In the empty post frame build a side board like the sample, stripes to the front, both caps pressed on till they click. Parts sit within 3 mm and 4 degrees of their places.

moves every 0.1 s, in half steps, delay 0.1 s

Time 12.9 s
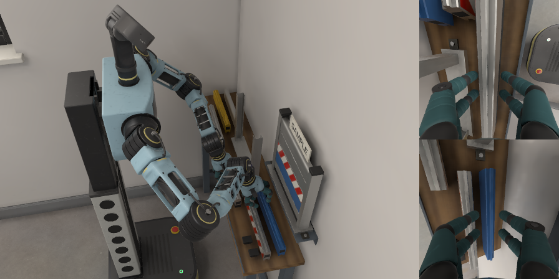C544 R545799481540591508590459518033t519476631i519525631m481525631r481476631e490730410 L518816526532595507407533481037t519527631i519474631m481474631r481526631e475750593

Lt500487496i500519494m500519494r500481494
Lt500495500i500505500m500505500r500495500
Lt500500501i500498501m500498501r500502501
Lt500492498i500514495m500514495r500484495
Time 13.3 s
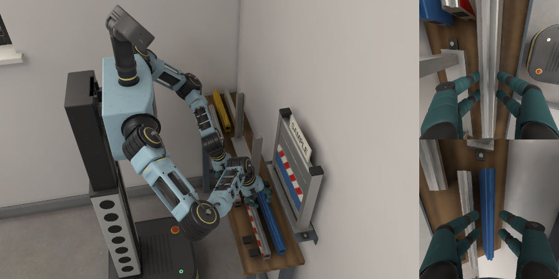C544 R545799481540591508590459518033t519476631i519525631m481525631r481476631e490730410 L517816526532595507407533481025t519520631i519479631m481479631r481520631e475750593

Lt500481491i500532484m500532484r500469484
Lt500474487i500541475m500540475r500460475
Li500538476
Lt500476488
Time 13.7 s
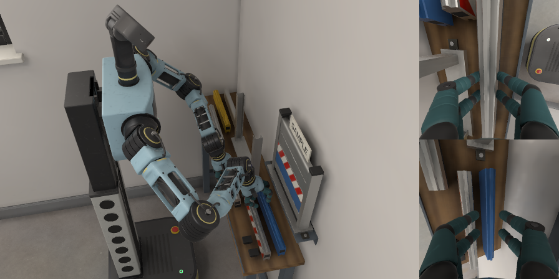C544 R545799481540591508590459518033t519476631i519525631m481525631r481476631e490730410 L517816526532595507407532481019t519518630i519483630m481483630r481518630e475750593

Lm500537477
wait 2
L500476506
L498450512
L499420516
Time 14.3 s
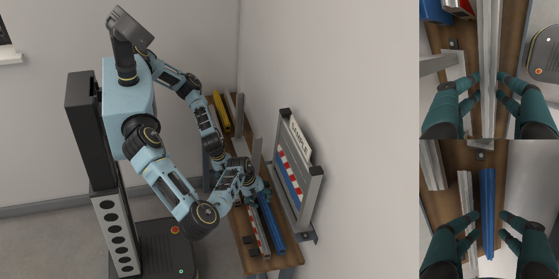C544 R545799481540591508590459518033t519476631i519525631m481525631r481476631e490730410 L518816526532595507407532481019t519518630i519483630m481483630r481518630e475750593

L497400522e513466533
L494394540498500499500e508460549
L490394558497500501500
L488402580497500503500
